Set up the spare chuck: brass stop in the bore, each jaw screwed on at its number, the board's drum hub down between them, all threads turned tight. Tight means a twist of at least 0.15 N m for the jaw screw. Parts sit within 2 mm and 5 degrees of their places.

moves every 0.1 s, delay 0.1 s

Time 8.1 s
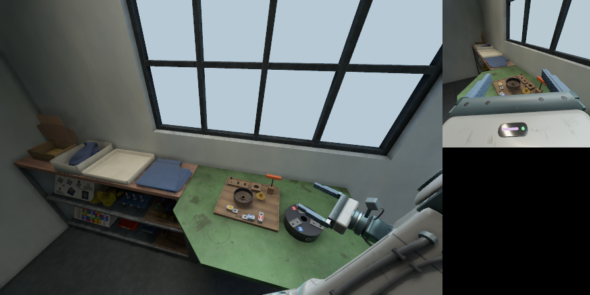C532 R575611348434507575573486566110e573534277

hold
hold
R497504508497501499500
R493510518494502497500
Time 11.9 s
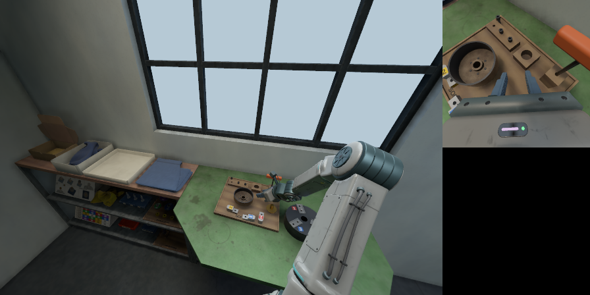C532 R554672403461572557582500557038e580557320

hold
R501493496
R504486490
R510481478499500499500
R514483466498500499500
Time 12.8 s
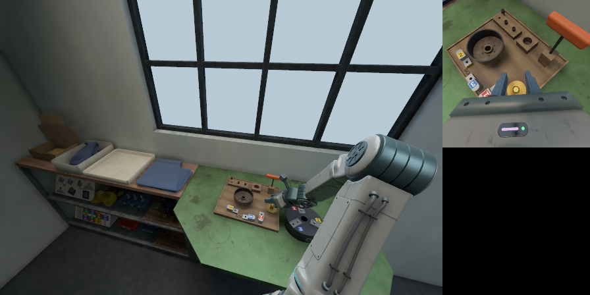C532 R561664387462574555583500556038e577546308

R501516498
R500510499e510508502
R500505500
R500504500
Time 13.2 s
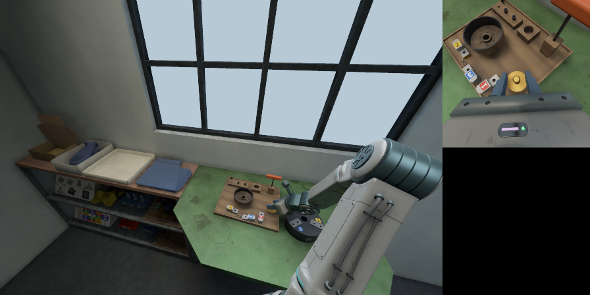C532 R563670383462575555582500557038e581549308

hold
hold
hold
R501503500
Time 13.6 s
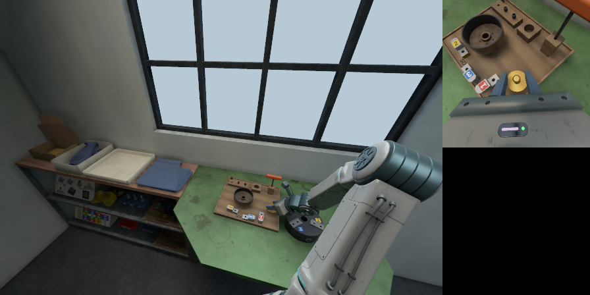C532 R563671383462575555582500557038e582550309

R501505499500500499462
R501504499
R500501500500500500500
hold
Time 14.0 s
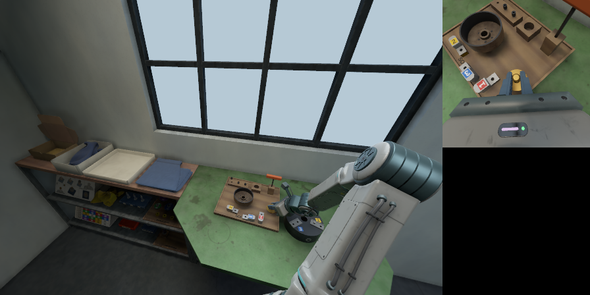C532 R563672383463575555582500557016e583550309

R500499500
R500492500
R501483499
R507471495500502500500
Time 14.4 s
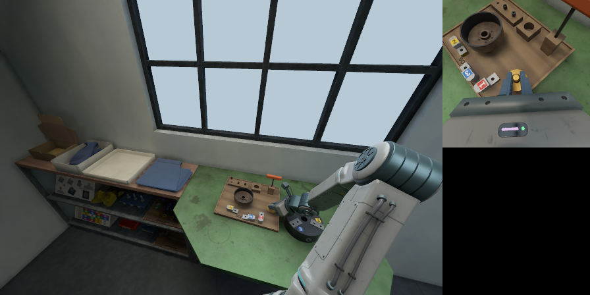C532 R563671383462575555582500557015e582550308

R516463490500504500500
R527464484500508500500
R537470479500510500500
R544478476500512500500
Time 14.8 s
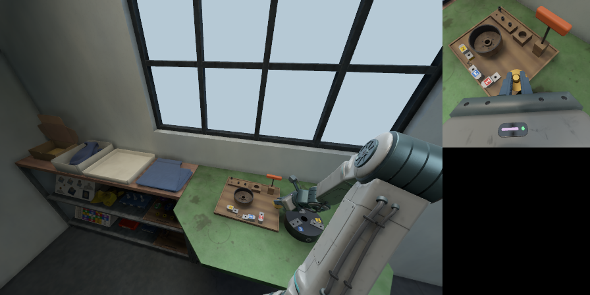C532 R569658380466575557586500551015e573540300

R546485474500513500500
R544493474500512500500
R540499477500511500500
R529507484500508500500
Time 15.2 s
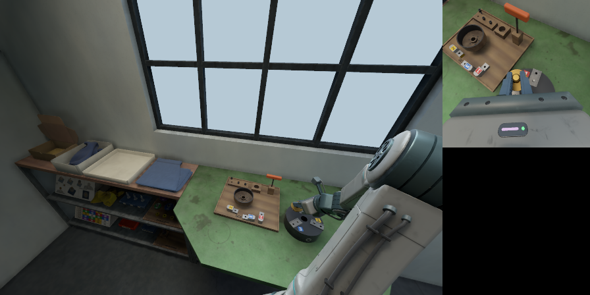C532 R587651369476575562593500536015e570536291

R516513491500505500500
R506514497
R502510499
R500505500
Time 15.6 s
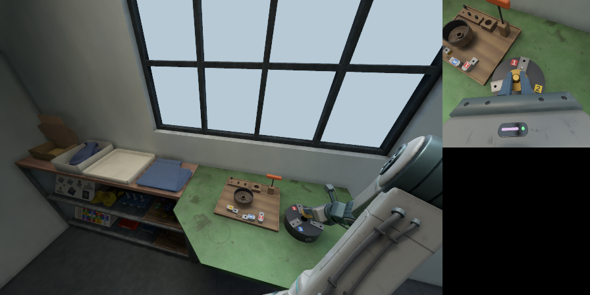C532 R596655365481575564596500528015e575537291

R499503500
hold
R500501500
hold
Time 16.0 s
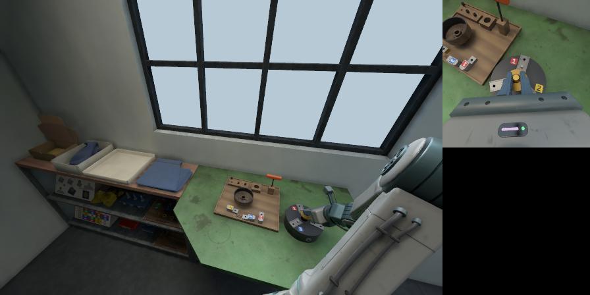C532 R595657365482575564596500528015e576538291

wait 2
R500501500
R500503501
R500505502
R500505502e507504499
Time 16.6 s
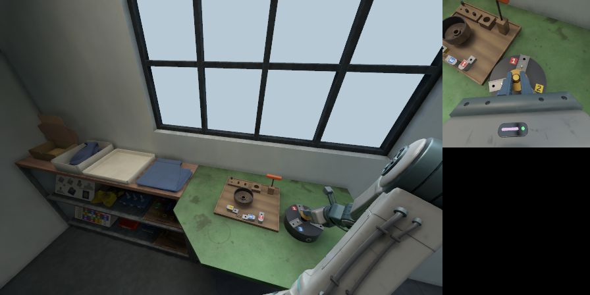C532 R596658365482575564596500528015e577539291

R500505501
R500506500
R500506501
R500506501
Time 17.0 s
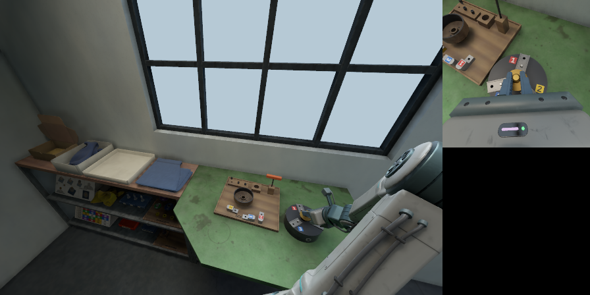C532 R596660365482575564596500528015e579540292

R500505500
R500506499
R500506500
R500506500
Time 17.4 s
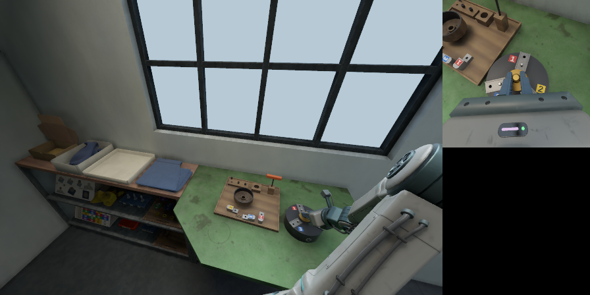C532 R596663365481575564596500528015e581542292

R500505500
R500505500
R500506500
hold
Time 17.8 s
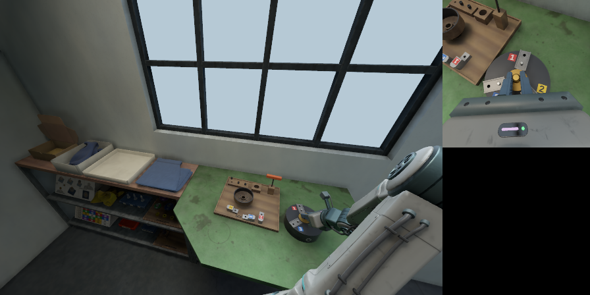C532 R596665366482575564596500528015e583543293

R500502500
hold
hold
R500501500500500500515
hold
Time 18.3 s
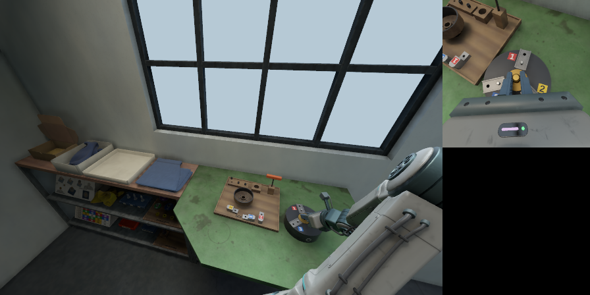C532 R596666366481575564596500528015e584544294

hold
hold
R500497500
R500489500
R497479500499499499500
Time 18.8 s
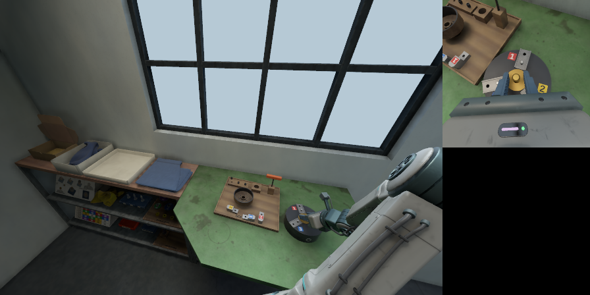C532 R596666365481575564596500528030e584544293

R488469500498495497500
R477466502495490495500
R462474503491484491500
R452485504488479488510
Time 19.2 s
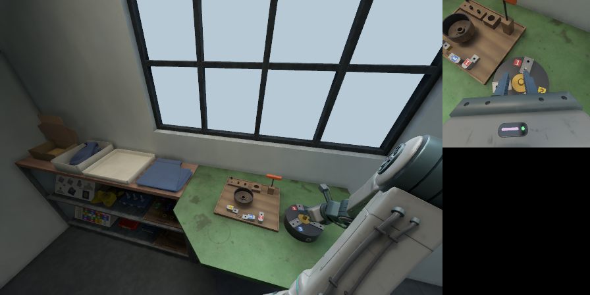C532 R591655366480578560594497535030e572536291

R446494505486476487500
R446499504486475486500
R446501504486475486500
R446503504486475486500
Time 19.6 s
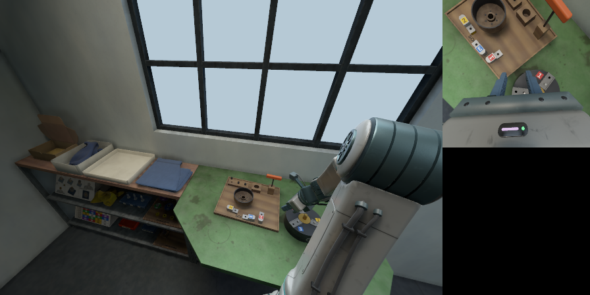C532 R570651367480590537576491564040e555531294

R447505504486475486500
R449511504487476487500
R453520503488478488500
R461531503489481489500
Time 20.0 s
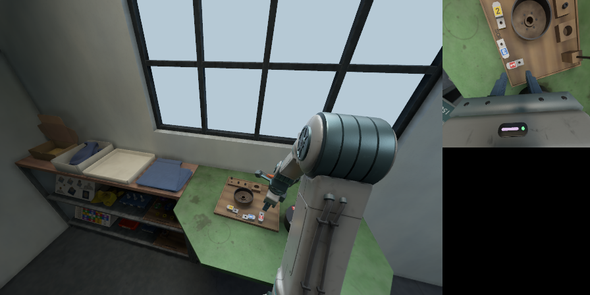C532 R549653369489599513547493588040e543531302

R472541503492487492500
R483543502496492496500
R493536500498496499500e499518528
R498526499e503513520
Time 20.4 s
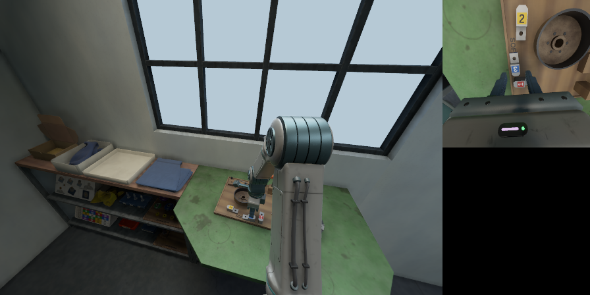C532 R536668370500600501528500596040e536539317

R500517500e502509512
R500510500e500505507
R500505500e500503504
R500502500e501501502
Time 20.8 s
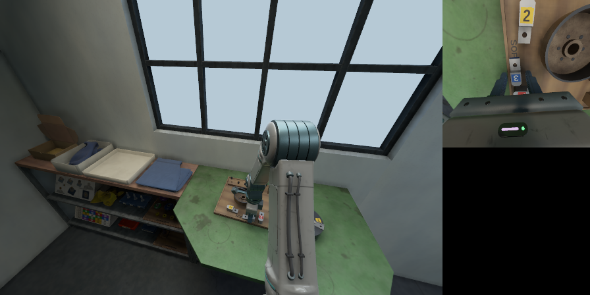C532 R536676370500600500526500596040e536543323

R500502500
R500501500
hold
hold
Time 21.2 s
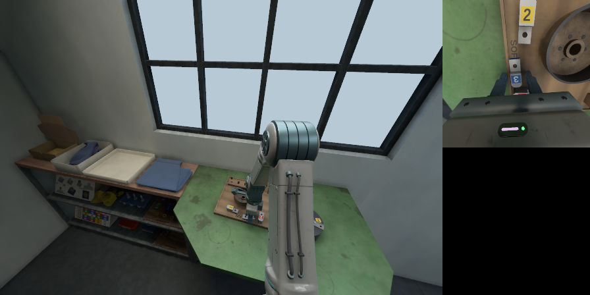C532 R536677370500600500527500596040e536543324

R500502500
R501503500500500500460
hold
hold
hold
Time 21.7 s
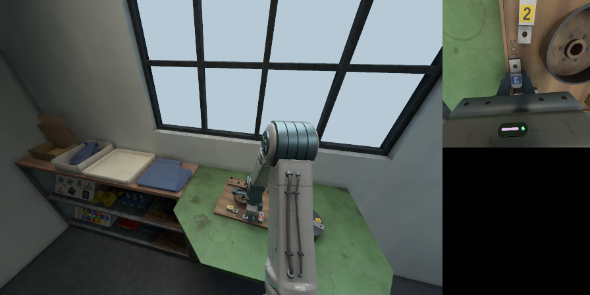C532 R536678370500600500527500596021e537544325

R500499500
R500492499
R503482499500499500500
R512472497500495500500
R524467495500491500500
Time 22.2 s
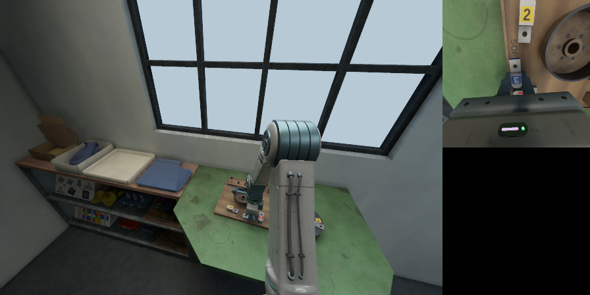C532 R536675370500600500526500597021e537542322

R537469492500486500500
R546474490500482500500
R550481489500480499500
R552484488500480499500
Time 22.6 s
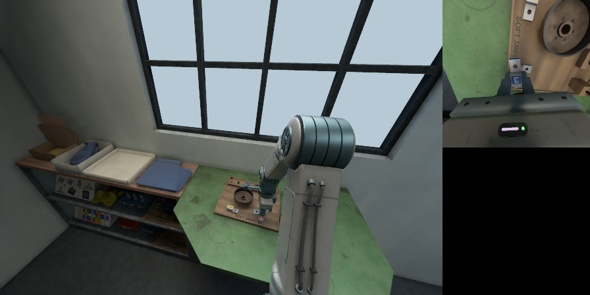C532 R550663367500600500507500600021e543536311

R552487488500479500500
R553488489500479500500
R551493489499480499500e524501490
R546498490499481499500
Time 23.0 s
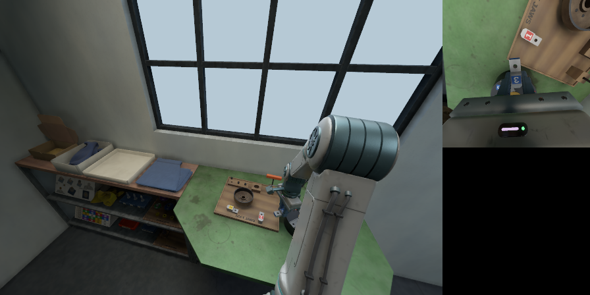C532 R571657362499600500478499598021e552534304

R533507492500486500500
R519513496500492500500
R507513498
R502509500
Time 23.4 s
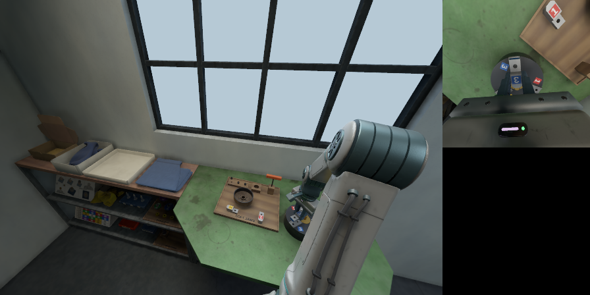C532 R585659359499600500459500591021e560536304

R500505500
R500503500
R500502500
hold
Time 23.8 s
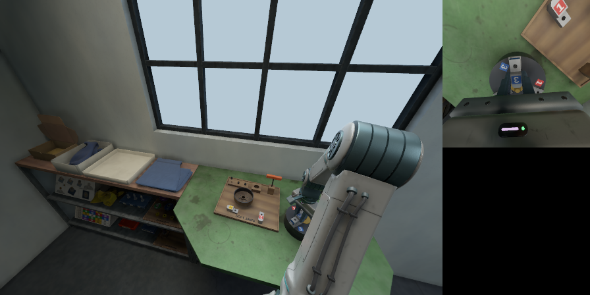C532 R586662359500600500458500591021e562537305

hold
hold
R500501500
R500503500
R500505500
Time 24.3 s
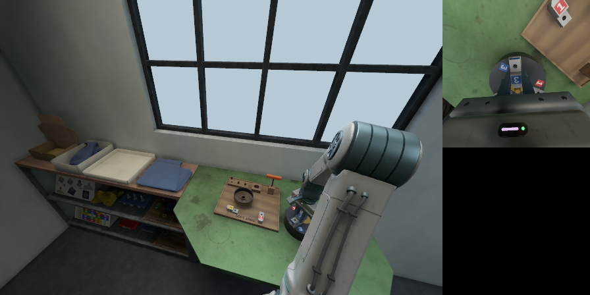C532 R586662359500600500458500591021e562538306

R500506500
R500506500
R500506500
R500506500
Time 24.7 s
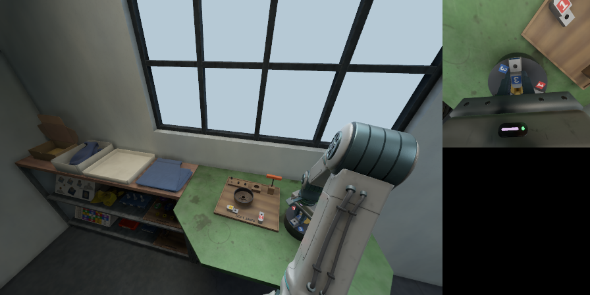C532 R586665359500600500458500591021e563539307

R500506500
R500504500
hold
hold
R500500500
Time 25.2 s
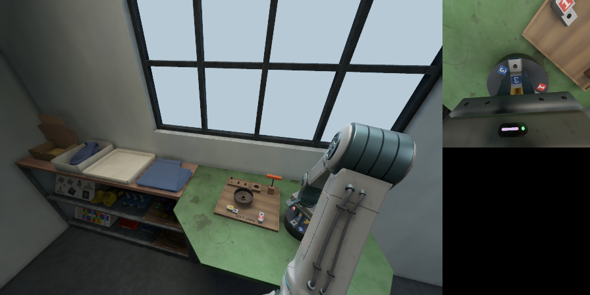C532 R586667359500600500458500591021e564539308

hold
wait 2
R500500500500500500510
hold
hold
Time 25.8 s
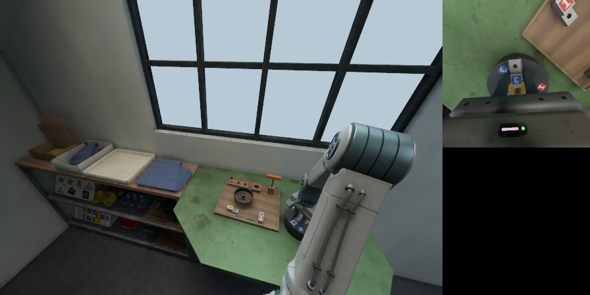C532 R586667359500600500458500591031e564539308

hold
R500498500
R500491500
R497483500500498500500
R484477504500490500500
R469479508500482500500
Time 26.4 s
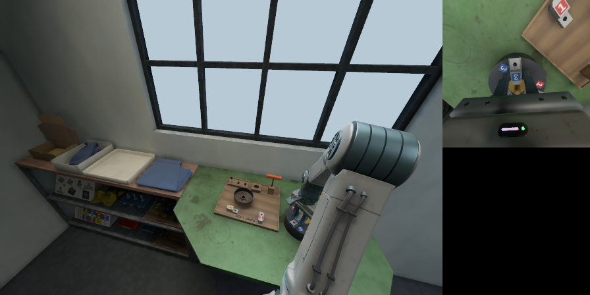C532 R585662359500600500456500590031e562538306

R456491512500475500500
R450504514500471500509
R447513515500470500500
R448518514500471500500
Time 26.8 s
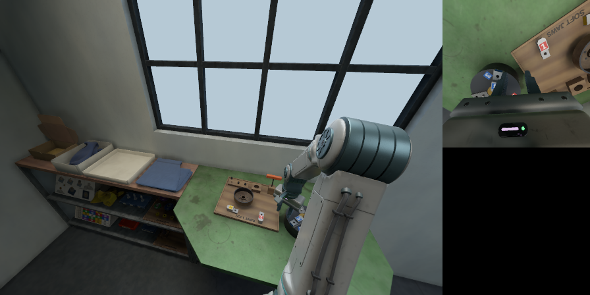C532 R567659364500600500427500568040e556535305

R453524513500473500500
R462529511500478500500
R477530507500486500500
R490526502
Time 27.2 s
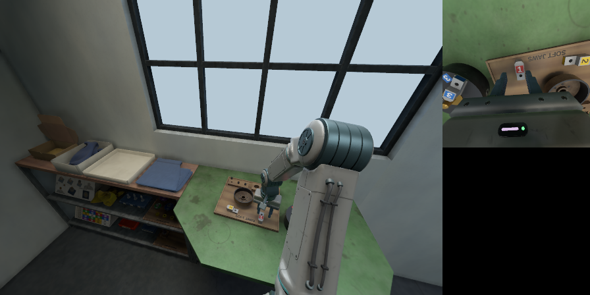C532 R549670369500600500408500538040e553540315

R498518500
R500511500
R501506500
R500503500
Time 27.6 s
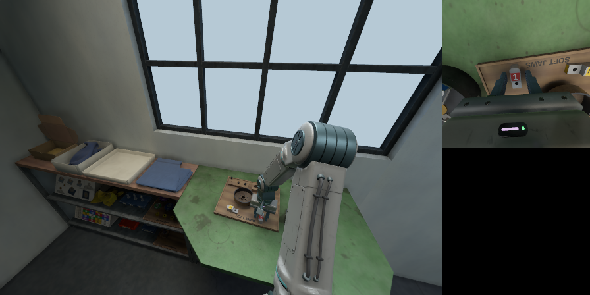C532 R548677369500600500407500536040e553544321

R500501500
R500501500
hold
hold
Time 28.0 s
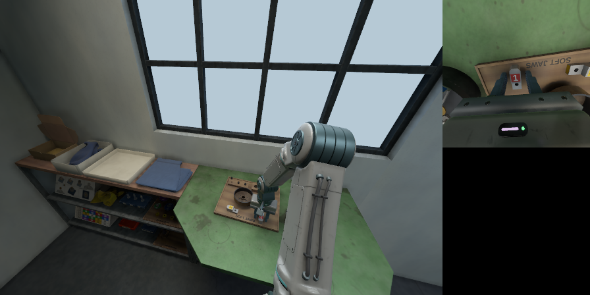C532 R548678369500600500407500536040e553544322

R500500500500499500500
R500501500
R501502499
R501502499
hold
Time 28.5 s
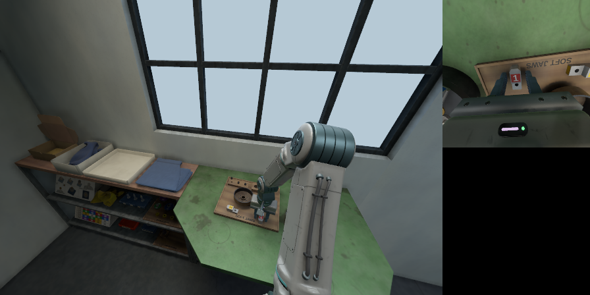C532 R548678369500600500407500536040e553545322

hold
R500500500500500500460
hold
hold
